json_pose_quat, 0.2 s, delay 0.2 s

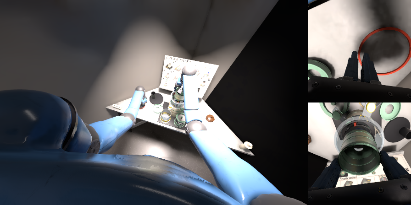R 642 -14 1120, 20 0 -98, 0 100 0, 88. L 579 304 852, 0 0 -100, 50 86 0, 13. Base. Camera 99 23 1715, 53 18 -83, 32 -95 0
{"right": {"position": [0.642, -0.014, 1.120], "rotation": [0.101, 0.002, 0.995, -0.002], "gripper": 0.088}, "left": {"position": [0.579, 0.304, 0.852], "rotation": [0.001, -0.261, -0.965, 0.001], "gripper": 0.013}, "base": [0.000, 0.000, 0.000]}

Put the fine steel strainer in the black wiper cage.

{"right": {"position": [0.641, -0.014, 1.106], "rotation": [0.103, 0.002, 0.995, 0.000], "gripper": 0.078}, "left": {"position": [0.579, 0.303, 0.853], "rotation": [0.000, -0.261, -0.965, 0.001]}}
